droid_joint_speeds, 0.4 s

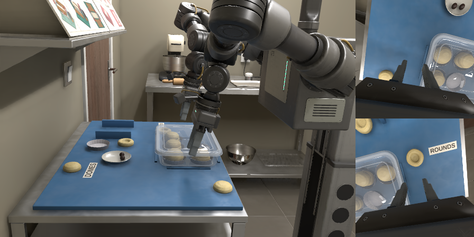R joints 113 18 -110 132 -71 -3 21, 433 -137 92, 21 0 -98, 0 -100 0, 40. L joints 116 30 -115 139 -70 -8 16, 431 212 94, 26 0 -97, 0 -100 0, 40. Torso joints 740. Base. Camera 531 1061 430, -6 -96 -28, -100 5 4

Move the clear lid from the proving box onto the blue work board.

[-0.12, -0.04, -0.05, -0.02, 0.00, -0.14, 0.01, 0.63, -0.14, -0.03, -0.05, -0.02, 0.01, -0.16, 0.00, 0.63, 0.000, 0.000, 0.000, 0.000]
